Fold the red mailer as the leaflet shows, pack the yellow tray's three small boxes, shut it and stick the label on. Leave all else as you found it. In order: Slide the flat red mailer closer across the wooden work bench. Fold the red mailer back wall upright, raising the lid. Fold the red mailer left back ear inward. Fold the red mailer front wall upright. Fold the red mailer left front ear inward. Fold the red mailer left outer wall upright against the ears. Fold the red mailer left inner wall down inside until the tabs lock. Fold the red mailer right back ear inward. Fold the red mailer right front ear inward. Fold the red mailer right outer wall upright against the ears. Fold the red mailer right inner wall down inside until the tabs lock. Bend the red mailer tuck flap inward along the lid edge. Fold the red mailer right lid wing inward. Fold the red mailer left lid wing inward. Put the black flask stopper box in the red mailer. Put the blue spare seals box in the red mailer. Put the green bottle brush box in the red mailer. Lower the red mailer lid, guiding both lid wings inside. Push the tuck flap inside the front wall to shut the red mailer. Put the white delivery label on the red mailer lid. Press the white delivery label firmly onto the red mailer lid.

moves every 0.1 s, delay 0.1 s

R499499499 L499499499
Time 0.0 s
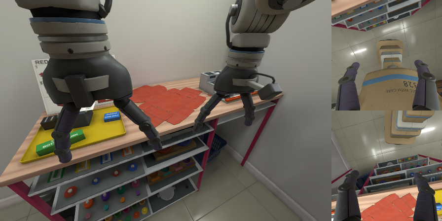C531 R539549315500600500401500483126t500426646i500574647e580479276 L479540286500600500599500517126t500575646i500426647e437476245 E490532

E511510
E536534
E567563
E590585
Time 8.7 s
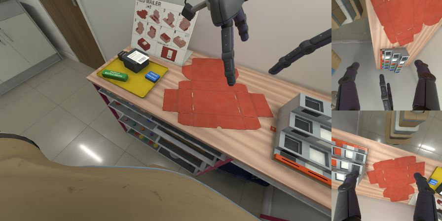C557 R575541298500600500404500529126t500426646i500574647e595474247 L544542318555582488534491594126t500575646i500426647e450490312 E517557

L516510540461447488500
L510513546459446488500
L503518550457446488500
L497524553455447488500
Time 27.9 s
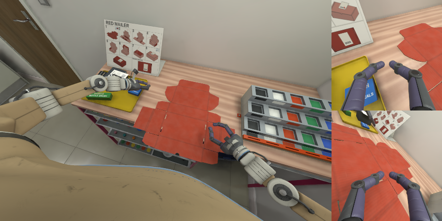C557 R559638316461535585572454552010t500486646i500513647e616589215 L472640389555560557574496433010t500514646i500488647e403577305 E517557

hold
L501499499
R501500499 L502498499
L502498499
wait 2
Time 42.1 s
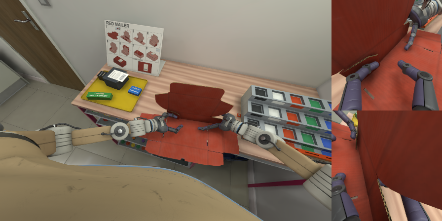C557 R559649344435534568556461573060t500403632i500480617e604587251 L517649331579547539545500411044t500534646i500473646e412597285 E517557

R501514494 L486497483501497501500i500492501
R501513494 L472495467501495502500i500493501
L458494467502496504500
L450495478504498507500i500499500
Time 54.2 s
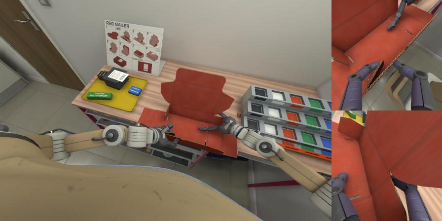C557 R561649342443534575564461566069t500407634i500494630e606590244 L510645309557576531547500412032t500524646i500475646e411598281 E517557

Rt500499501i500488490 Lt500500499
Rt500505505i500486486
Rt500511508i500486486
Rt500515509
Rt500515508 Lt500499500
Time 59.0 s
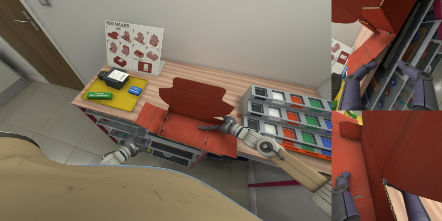C557 R561649342442534574563461567058t500410637i500485622e607590244 L475659316551547572532568434047t500533646i500470646e397596252 E517557

L513470496497516503500i500496501
L521474494495514504500i500495501
L528481491492512504500i500494501e498496523
L532488491490508503500e507502521
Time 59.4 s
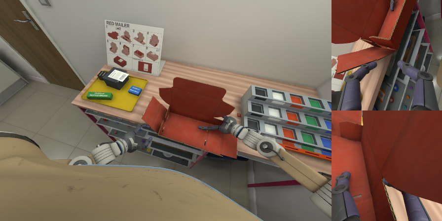C557 R562649341442534574563461567058t500411638i500485622e607590244 L481648314561554558515565425049t500533646i500468647e388589261 E517557

L530493497489503501500e513508515
L525495503490498499500e516511510
L519496509
L515493513498500499500i500501500
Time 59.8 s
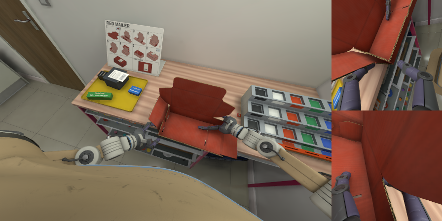C557 R562649341443534574563461567057t500411638i500485622e607590244 L491646313561561550513554417053t500533646i500464647e392592267 E517557

L512494510i500502500
Li500502500
Rt500488490 L508497500i500503500
Rt500485487
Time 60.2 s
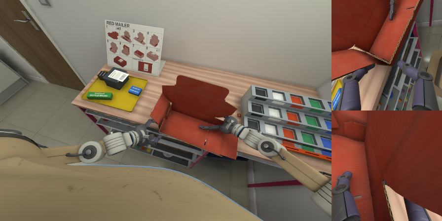C557 R563649342442534574563460567056t500413639i500486622e608589244 L492645316561561550515553416052t500533646i500464646e394593269 E517557

Rt500486488
R498515494t500490491 L505498502500504500500i500503500
Rt500489492 L501499504500506500500i500503501
Rt500487492 L498499505501506501500
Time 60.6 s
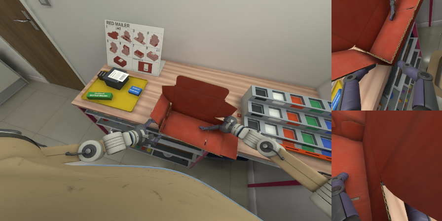C557 R563648342444533576564459565058t500408633i500483619e607589244 L492645316563561548514552416049t500533646i500468646e393592269 E517557

L496499505501506501500
Rt500496499 L494499506500506501500i500498501
Rt500496499 L493500505500505500500
Rt500497500 L495500503500503500500i500496500
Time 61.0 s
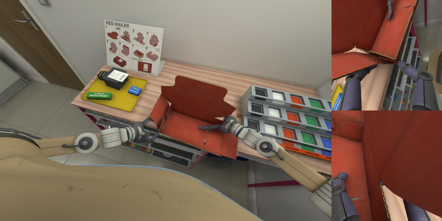C557 R562648342444533576564459565058t500408634i500483620e606590244 L489645319566562544507553415047t500533646i500470647e389588274 E517557

Rt500497500 Li500496500
Rt500494497 Li500496500
Rt500491493
Rt500492494i500506510 Li500497500
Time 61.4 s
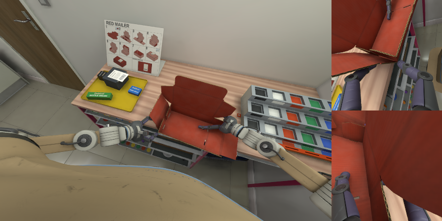C557 R562648342443533575564460566057t500409637i500483620e607590244 L488645319566561543506553415049t500533646i500468647e388587275 E517557

Rt500489491i500514517
Rt500489490i500519519 Li500497500
Rt500490490i500522516
Rt500491491i500520512
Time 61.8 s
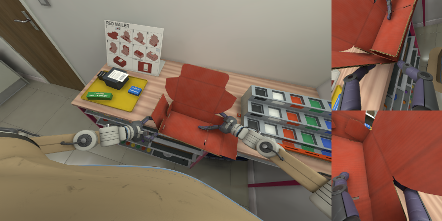C557 R562649342444533576564460565074t500408634i500498638e606590244 L488645319566561543506553415051t500533646i500466647e388587275 E517557

Rt500491493i500509508 Li500499500
Rt500488492i500494500
hold
Li500501500
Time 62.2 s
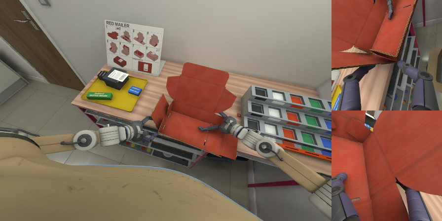C557 R562649342444533576564460565085t500406632i500508646e606590244 L488645319566561543506553415051t500533646i500465647e388587275 E517557

hold
hold
Rt500503505i500487487
Rt500507508i500486487
Rt500511510 Li500501500
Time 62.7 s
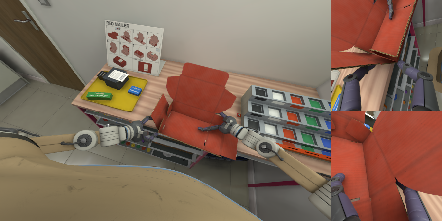C557 R562649342444533576565460565082t500403630i500502644e606590243 L488645319566561543506553415051t500533646i500466647e388587275 E517557

Rt500511508i500493493
Rt500507505
Rt500499499
Rt500493494 Li500502500
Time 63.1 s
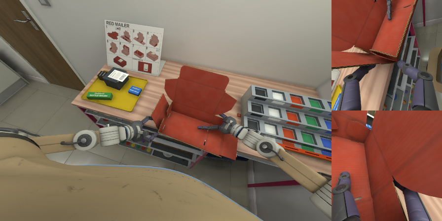C557 R562649341443534575564461566068t500409637i500494634e607590244 L488645319566561543506553415051t500533646i500466647e388587275 E517557

hold
hold
hold
hold
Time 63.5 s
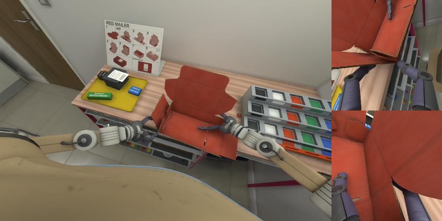C557 R562649342443534575564461566070t500405634i500492633e607590244 L488645319566561543506553415050t500533646i500467647e388587275 E517557

hold
Li500502500
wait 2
L508500500
L514499501500501500500
L515497505
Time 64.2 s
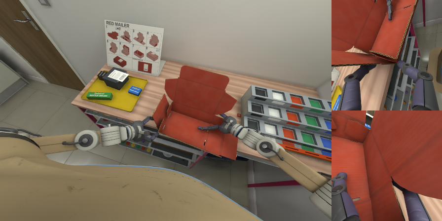C557 R562649342443534575564461566070t500405634i500492633e607590244 L490646319567561543506553415049t500533646i500468647e389587275 E517557

L512495508
L507496507
Li500499500
L502498501t500498500
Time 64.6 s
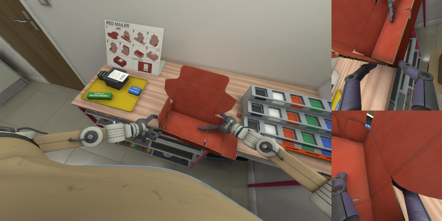C557 R562649342443534575564461566070t500405634i500492633e607590244 L493645322567562542505553415049t500535646i500469647e392589277 E517557

hold
Rt500494495i500494492 Li500498500
Rt500490491i500490484
Rt500492492 Lt500498500
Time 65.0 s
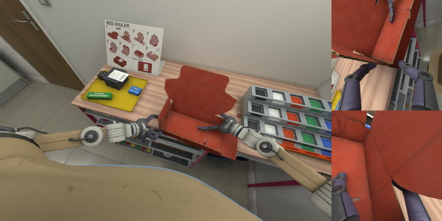C557 R562649342443533575564461566070t500404633i500491631e607590244 L494645322567562542505553415050t500534646i500468647e393589278 E517557

Rt500494494
Rt500497495
Rt500496496 Lt500497500
Rt500495496
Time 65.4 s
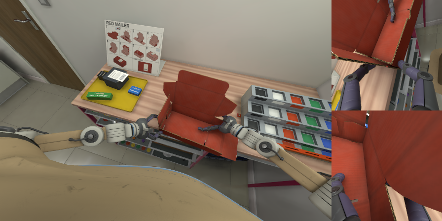C557 R562649342444533575564460566067t500403629i500486622e606590244 L494645322567562542505553415051t500534646i500466647e393589277 E517557

Rt500493496
hold
hold
hold
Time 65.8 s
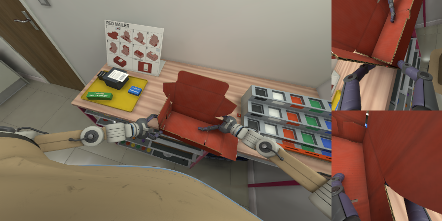C557 R562649342444533576564460565067t500402630i500485621e606590244 L494645322567561542505553415050t500533646i500466647e393589277 E517557

hold
hold
Li500501500
hold
Lt500498500
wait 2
L503489500505505503500
L506480499510510506500i500501500
L511481496512511508500
L517489493512509508500
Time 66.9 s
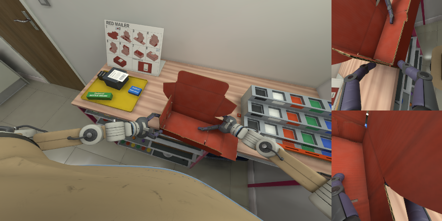C557 R562649342444533576565460565067t500402630i500485621e606590244 L494641322567562542497558419051t500534647i500467647e392588279 E517557

L521500491507505506500t500497499
L521511490503500504500
L517518492501498506500t500497499i500503500
L511520494501497509500t500496499i500506499
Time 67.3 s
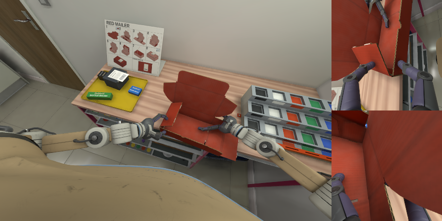C557 R562649342444533576564460565067t500402630i500485621e607590244 L501641319564563544486565426052t500533646i500464647e399593278 E517557

L506515496500498508500t500494499i500510498e516509498
Lt500495500
Lt500497500i500510499
Lt500497500i500509499
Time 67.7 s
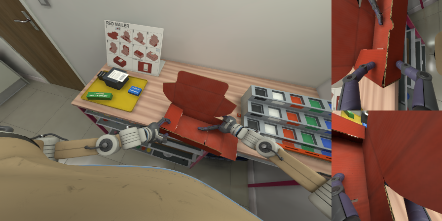C557 R562649342444533576565460565067t500402630i500485621e606590244 L503646318557568546483565426048t500530645i500465646e404597276 E517557

Li500509499
hold
Lt500499500i500507499
Lt500501500i500505499
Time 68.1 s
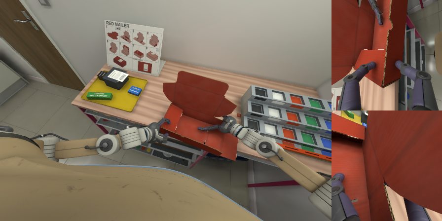C557 R562649342444533576565460565067t500402630i500485621e606590244 L503646318557568546483565426044t500528645i500467646e404597276 E517557

L499501500501501501500i500504500
L497502499503504506500t500503500i500501500
L495503498505508511500t500507501i500497501
L494502499506511514500t500509501i500495500
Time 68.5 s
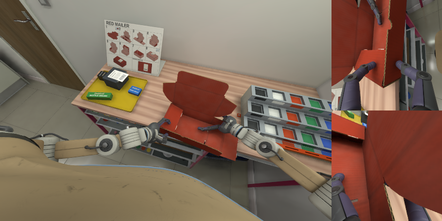C557 R562649342444533576565460565066t500402630i500485621e606590244 L503646318556569546479566427047t500530645i500467646e404597277 E517557

L494501500506512514500t500508501i500496500
L495500500505512514500i500497500
L495499501505512514500t500502500i500498500
L495498503505512514500
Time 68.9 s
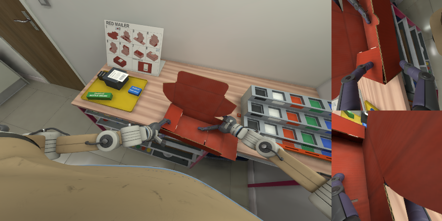C557 R562649342444533576565460565066t500402630i500485621e606590244 L500647318550575543455565439062t500539646i500460647e405596281 E517557

L496499503505513514500
L496499503504514513500i500502500
L497499504504514511500
L497499504503515510500i500503500
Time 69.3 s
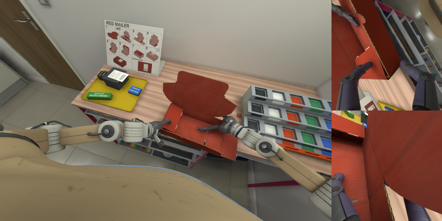C557 R562649342444533576565460565066t500402630i500485621e606590244 L499647319543580541435559452065t500540646i500458646e407594286 E517557

L497499504503516510500
L496499504503516509500i500504501
L497500504502515508500
L498500503501510505500
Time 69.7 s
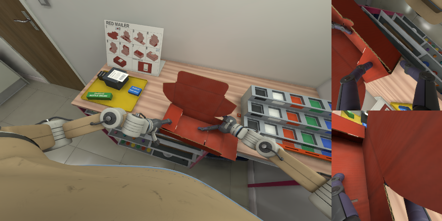C557 R562649342444533576565460565066t500402630i500485621e606590244 L497646321540584536418550474065t500540646i500458646e410594289 E517557

Li500505500
L499501499500501501500i500505500
Li500506500
hold
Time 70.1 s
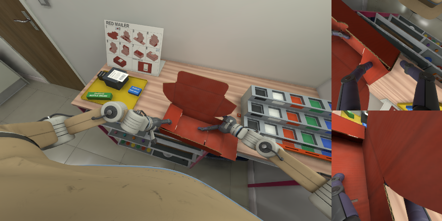C557 R562649342444533576565460565066t500402630i500485621e606590243 L496646322540585533414547483064t500540646i500459647e411593291 E517557

Li500507499e501497505
L500500499e500492513
Li500507499e499486520
Li500507499e499483523
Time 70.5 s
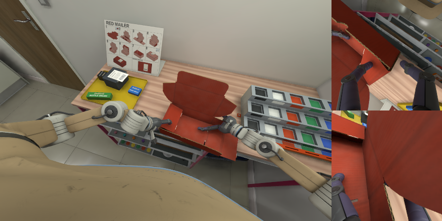C557 R562649342444533576565460565066t500402630i500485621e606590244 L496646322540585533413547483064t500540646i500459647e411592293 E517557

Le500482523
Le501481522
Li500507500e502486516
hold
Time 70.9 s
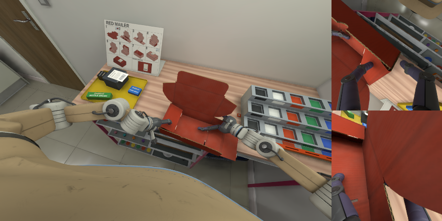C557 R562649342444533576565460565066t500402630i500485621e606590243 L496646322540585534413547483063t500540646i500460646e410585303 E517557

hold
hold
L500500503501507504500
L501500506503513508500i500508499
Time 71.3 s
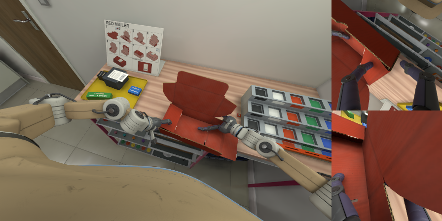C557 R562648342444533576565460565066t500402630i500485621e606590243 L496646322540586533413547483063t500540646i500460647e410583305 E517557

L501500508505516510500
L501500508505516510500
L501500509505516511500i500505500
L501500509504516511500
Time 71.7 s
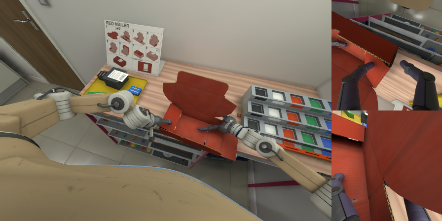C557 R562648342444533576565460565066t500402630i500485621e606590243 L497646325536588531407537504060t500540646i500463646e415580309 E517557

L502500509504516510500
L501501509504516510500i500503501
L502501510505517510500
L503502511505517510500i500503501
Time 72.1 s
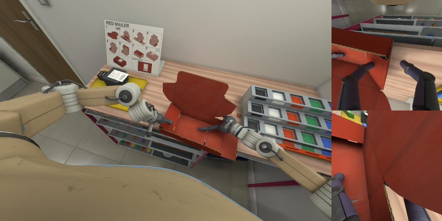C557 R562648342444533576565460565066t500402630i500485621e606590243 L497646328530591528407522528060t500540646i500463646e421577314 E517557

L504505514505516510500i500503500
L505507517505515510500
L506510518503510507500
L506512518502505503500
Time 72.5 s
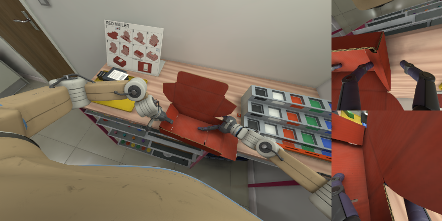C557 R561648342444533576565460565066t500402630i500485621e606590243 L498648334524593528414507551062t500540646i500461647e428574317 E517557

L506513518
L506513517
L502509514
L497505511
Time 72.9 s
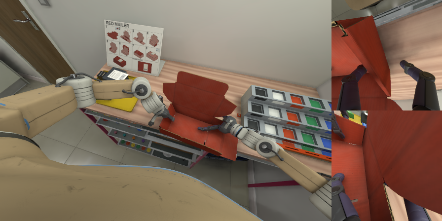C557 R561648342444533576565460565066t500402630i500485621e606590243 L501653342523593528417504555062t500540646i500461647e432574317 E517557

L492500507500500500500
L488499506
L488498505
L489498504i500514499
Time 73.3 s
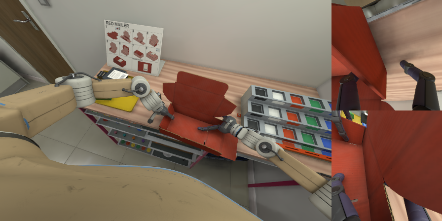C557 R561648342444533576565460565066t500402630i500485621e606590243 L499654345523593528417504555070t500540646i500453647e430573317 E517557

L490497503i500519499e495495502
L490496503i500523498
L490496503i500527498
L490496503i500530497
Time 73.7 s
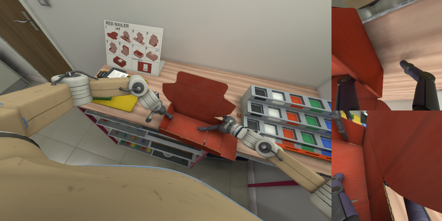C557 R561649342444533576565461565066t500402630i500485621e605590243 L497654346523593528417504555077t500539646i500446647e428572318 E517557

L490496504i500533496
L491496504i500536495
L492496503i500539494
Li500540494
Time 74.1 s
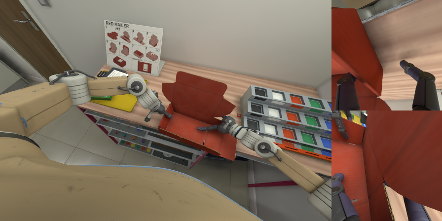C557 R560649342444532576566461565066t500401630i500485620e605591243 L496653346523593528417504555076t500539646i500447646e427572318 E517557

Li500542492
Li500544491
Li500545490
Rt500493495 Li500542490
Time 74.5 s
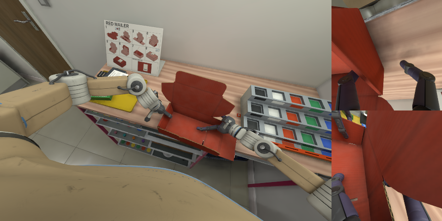C557 R560649342444532577566461564066t500401630i500484620e604591243 L496653346523593528417504555069t500539646i500453646e427572318 E517557

Rt500492494
Li500533490
Li500528491
Rt500495495 Li500524492
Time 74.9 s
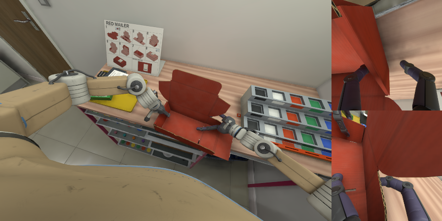C557 R560649342444532577566461564067t500399629i500483618e605591243 L496653347523593528417504555053t500540646i500470645e427572318 E517557

Rt500497497 Li500519494
Rt500500498 Li500516495
Rt500501499 Li500512496
Rt500501499 Li500509497
